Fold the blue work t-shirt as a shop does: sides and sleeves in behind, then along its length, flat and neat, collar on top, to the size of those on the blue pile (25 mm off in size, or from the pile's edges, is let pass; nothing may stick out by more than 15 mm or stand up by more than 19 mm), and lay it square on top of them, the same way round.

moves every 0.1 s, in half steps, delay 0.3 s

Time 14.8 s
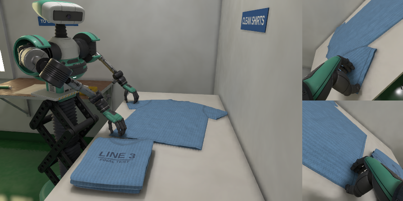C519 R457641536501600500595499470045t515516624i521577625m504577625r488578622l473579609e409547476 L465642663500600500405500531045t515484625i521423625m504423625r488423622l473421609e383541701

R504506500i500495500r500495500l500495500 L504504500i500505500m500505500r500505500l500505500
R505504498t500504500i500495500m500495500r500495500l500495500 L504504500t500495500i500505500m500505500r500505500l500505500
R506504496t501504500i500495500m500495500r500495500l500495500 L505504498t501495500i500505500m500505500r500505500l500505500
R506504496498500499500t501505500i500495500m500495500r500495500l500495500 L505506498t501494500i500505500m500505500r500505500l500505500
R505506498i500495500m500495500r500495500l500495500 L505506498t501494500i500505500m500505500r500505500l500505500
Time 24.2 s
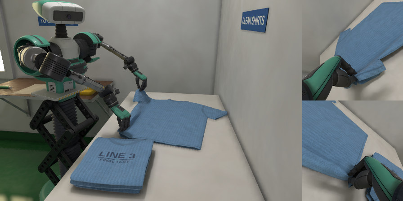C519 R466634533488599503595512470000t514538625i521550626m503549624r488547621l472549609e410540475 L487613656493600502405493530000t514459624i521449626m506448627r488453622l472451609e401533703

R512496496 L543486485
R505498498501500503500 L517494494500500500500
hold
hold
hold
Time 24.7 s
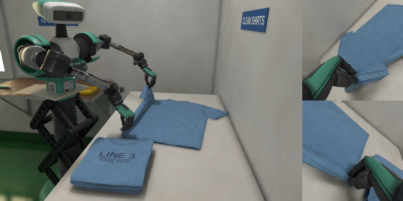C519 R470632532484598505594517470000t514538625i521550626m503549624r487547621l472549609e411538476 L501607651490599503405490530000t514459624i521449626m506448627r488453622l472451609e414535703

hold
hold
hold
hold
hold
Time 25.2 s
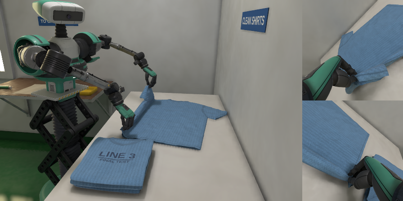C519 R470632532483598506594518470000t514538625i521550626m503549624r488547621l472549609e411538476 L501607652491600503405490530000t514459624i521449626m506448627r488453622l472451609e414535703

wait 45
R507494499501500503500 L530492490501500503500
R515490495502500505500 L560488479502500505500
R522492494501500507500 L578490473
R523498492501500507500 L578500473500500504500
R520500493503500508500 L574506476501500503500
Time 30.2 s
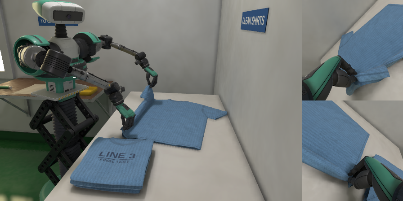C519 R471631532481598506593520470000t514538625i521550626m503549624r488547621l472549609e411538477 L507606650489599504405488530000t514458624i521449626m506448627r488453622l472451609e421536701

R518500492503500508500 L570512476503500503500
R517502494503500508500 L566518479503500503500
R517504496502500505500e511500511 L565524478501500503500
R515506495502500505500 L559528481501500503500
R516506493501500507500 L554532483501500503500e550510460
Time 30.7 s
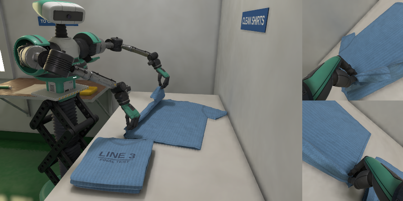C519 R476631530474596508592527471000t514538625i521550626m503549624r488547621l472549609e413538479 L526608643484599505406484530000t514458624i521449626m506448627r488453622l472451609e440540693

R513506494503500508500 L547534484501500503500e549506457
R510508496501500507500 L543536485502500501500
R508510497502500505500 L538540487502500501500
R508510497502500505500 L532542489501500503500
R508510497502500505500 L526540493501500503500
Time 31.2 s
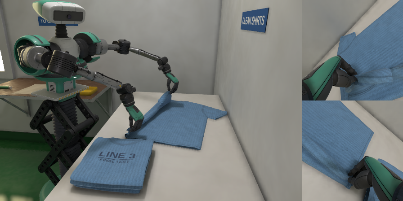C519 R480632529469594510590533471000t514538625i521550626m503549624r488547621l472549609e415539481 L540616639481598506407480530000t514458624i521449626m506448627r488453622l472451609e454543682

R507510499502500505500 L522540494502500501500
R504510500502500505500 L517540496502500501500
R503508499500500504500 L513538494501500503500
R503508497500500504500 L508534497
R503508499500500504500 L505532498502500501500
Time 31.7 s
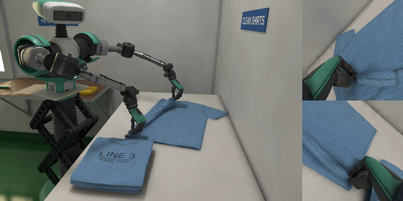C519 R482635528464592512588538472000t514538625i521550626m503549624r488547621l472549609e417542483 L546627637479597507407478530000t514458624i521449626m506448627r488453622l472451609e461548673

R500508500500500504500 L503530499
R500506500501500503500 L503526499
R501504498 L500516500500500500500
hold
L500500500
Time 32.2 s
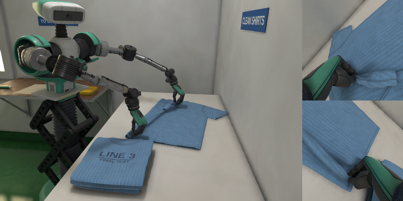C519 R482637528460591512587541472000t514538625i521550626m503549624r488547621l472549609e418544485 L548636636477597507408476530000t514458624i521449626m506448627r488453622l472451609e463552668

hold
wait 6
R501502498502500505500 L497500501502500505500
R503502497503500510500 L497502503504498512500
R506504496504500512500 L496504500506498517500
R508504497506500513500 L494506500506500517500
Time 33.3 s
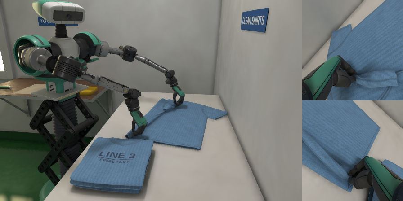C519 R482638528459590513586543472000t514538625i521550626m503549624r488547621l472549609e418545485 L548637637476597508408475530000t514458624i521449626m506448627r488453622l472451609e464552667

R506506496504500512500 L493506501507500516500
R503504497503500510500 L494506504506500513500
R503500499502500505500 L497502503503500508500
hold
R498500499
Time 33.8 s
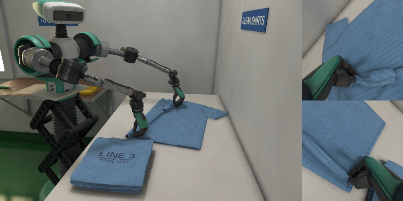C519 R484639527450585516581553474000t514538625i521550626m503549624r488547621l472549609e420548489 L546638637462592512412461528000t514458624i521449626m506448627r488453622l472451609e467554660

hold
hold
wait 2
Rt504528486i498485493m501497497r500504501l499503500 Lt505474487i498515493m499508495r499497500l499497501
R500498500t502508496i499502499m501509500r500511501l499512501 Lt502494496i499498499m498495498r499487501l499488501
Rt501490500i500515500m500517501r499519500l499519501 Lt502514500i500486500m499489500r499482501l500481500
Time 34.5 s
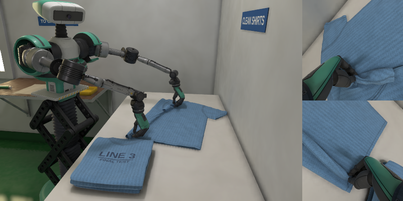C519 R484639527449585517581553474000t514538625i521550626m503549624r488547621l472549609e420549489 L545638637461591512413459527000t514458624i521449626m506448627r488453622l472451609e467554659

Rt501485501i500516501m501514501r500515500l500515500 L500498500t503519501i501484500m500486499r500481501
Rt500482501i500516499m501514501r501508499l501507499 Lt502521501i501484499m500487499r501490499l501493499
Rt500491500i500508499m500506500r501506500l502505499 Lt500509500i500493499m500493499r501495499l501495499
Rt500498500r500504500 Lt500502500i500499500m500498500
hold
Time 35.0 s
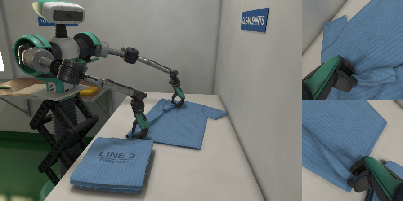C519 R484638527449585517581553474024t515526625i521566626m504566625r487565622l471567610e420548489 L546638637461591512413459527026t515474624i521432626m504433625r487432623l472432609e467554659

R500500500m500501501 Li500501500
R500498500t500501500l500501500 L500498500t500499500
R500496500 L500496500
R500496500m500501501 L500494500
R500496500i500500501m500501500 L498494499
R500496500i500499501
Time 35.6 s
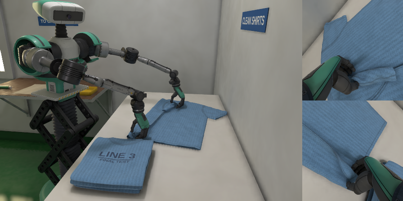C519 R484638527449585517581553474030t515524625i521570625m504569625r488569622l473571609e420548489 L546638637461591512413459527030t515476624i521431625m504431625r487431622l473429609e467554659

R500496500m500500499 L500496500
R500496500i500499500
hold
hold
hold
